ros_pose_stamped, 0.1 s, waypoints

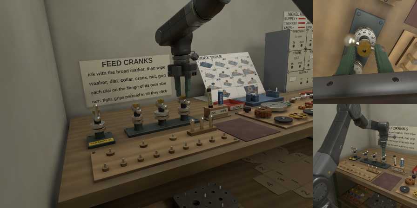R 715 54 982, 0 0 -100, -89 -45 0, 34. Camera 19 415 1129, 92 -32 -22, -35 -93 -8
pose: {position: {x: 0.7155, y: 0.0542, z: 0.9822}, orientation: {x: 0.853, y: -0.522, z: -0.002, w: 0.000}}
gripper: {position: 0.0336}

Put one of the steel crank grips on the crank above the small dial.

pose: {position: {x: 0.7116, y: 0.0563, z: 0.9963}, orientation: {x: 0.871, y: -0.492, z: 0.002, w: 0.001}}
gripper: {position: 0.0266}
